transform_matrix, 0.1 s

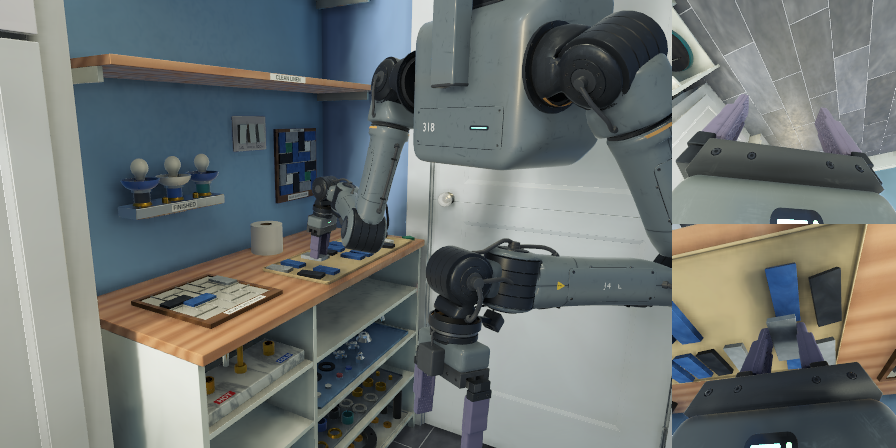R 56 -646 59, 7 -13 -99, 86 52 0, 36. L 267 218 55, 9 5 -99, 2 100 5, 94. Base. Camera 677 685 465, -45 -87 -21, -89 46 0
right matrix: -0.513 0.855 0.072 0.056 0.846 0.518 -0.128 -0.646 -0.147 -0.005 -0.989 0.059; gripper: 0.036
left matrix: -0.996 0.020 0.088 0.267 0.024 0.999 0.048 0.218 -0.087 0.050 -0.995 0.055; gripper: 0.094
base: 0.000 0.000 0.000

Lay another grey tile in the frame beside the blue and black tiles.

right matrix: -0.513 0.855 0.077 0.109 0.845 0.519 -0.128 -0.643 -0.149 -0.001 -0.989 0.062; gripper: 0.026
left matrix: -0.996 0.020 0.088 0.267 0.024 0.999 0.047 0.218 -0.087 0.049 -0.995 0.055
